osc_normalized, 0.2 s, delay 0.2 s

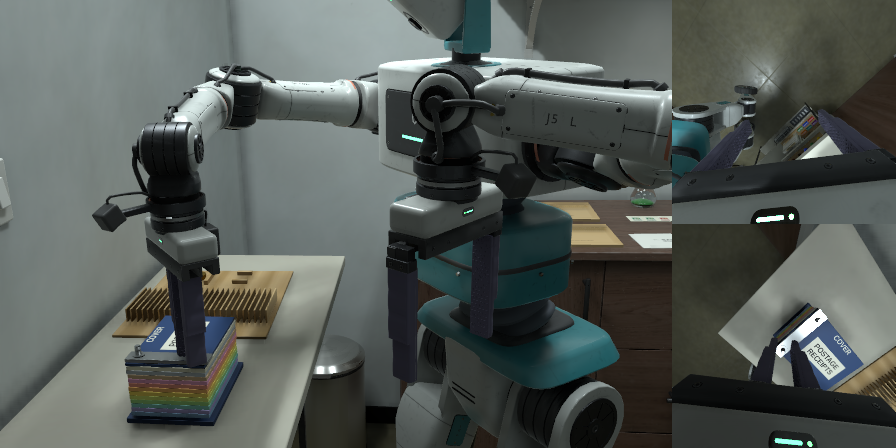R 524 32 101, 0 0 -100, 6 -100 0, 24. L 321 290 164, 0 0 -100, 96 28 0, 122. Base. Camera 732 829 505, -45 -85 -29, -88 48 -3

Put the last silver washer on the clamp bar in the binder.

[-0.007, -0.020, 0.112, 0.000, 0.000, 0.000, 0.58, 0.000, 0.000, 0.000, 0.000, 0.000, 0.000, -0.91, 0.000, 0.000, 0.000]
